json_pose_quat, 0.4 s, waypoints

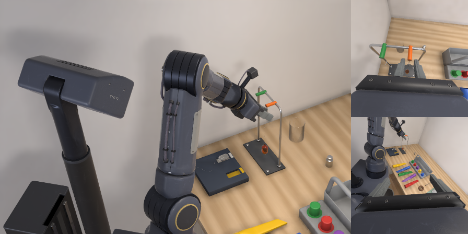R 305 -79 468, 3 85 -52, 94 16 31, 110. L 211 666 217, 55 44 -71, 63 -78 0, 24. Camera 424 -667 1381, -27 71 -65, 96 28 -9
{"right": {"position": [0.305, -0.079, 0.468], "rotation": [0.269, -0.501, -0.714, -0.409], "gripper": 0.110}, "left": {"position": [0.211, 0.666, 0.217], "rotation": [0.127, -0.871, -0.309, -0.359], "gripper": 0.024}}

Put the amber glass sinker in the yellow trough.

{"left": {"position": [0.211, 0.667, 0.217], "rotation": [0.127, -0.871, -0.309, -0.360], "gripper": 0.018}}
